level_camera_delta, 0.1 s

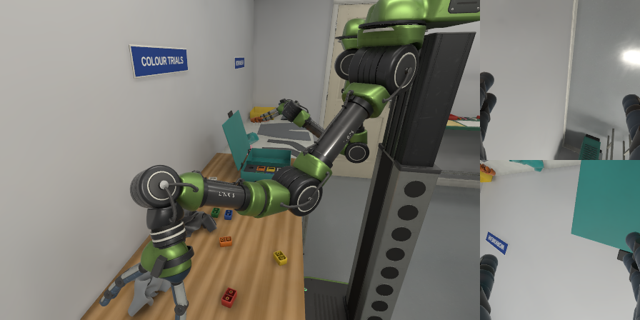R 179 281 1390, -51 31 80, -70 39 -60, 126, tips 0 -75 146, 12 74 147, -12 74 147. L -178 435 314, -40 88 -26, 91 33 -26, 126, tips 0 75 145, 12 -74 147, -12 -74 147. Base. Camera 1494, 0 38 92, 100 0 0

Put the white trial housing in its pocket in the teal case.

R496571471470491469500t500500500i500500500m500500500 L500500500 B500500500
